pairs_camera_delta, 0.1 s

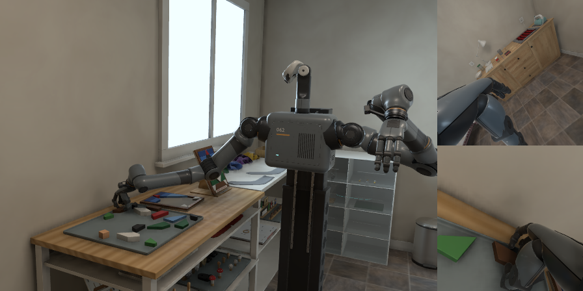R -465 308 1786, -3 99 15, -73 -13 68, 17, tips 17 23 108, 26 70 109, 6 44 74, -13 40 66. L 490 53 1098, -3 99 15, 47 -12 87, 96, tips 17 13 122, 29 -106 123, 6 -107 125, -18 -107 121. Base. Camera 603, 3 -99 -15

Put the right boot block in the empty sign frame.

R: position x=+0 y=+0 z=+0 grip=-8 thumb thumb_x=+0 thumb_y=+5 thumb_z=+0 index index_x=-1 index_y=-6 index_z=+0 middle middle_x=+0 middle_y=+0 middle_z=+0 ring ring_x=+0 ring_y=+0 ring_z=+0 | L: position x=+0 y=+0 z=+0 | base forward=+0 left=+0 turn_left=+0.0
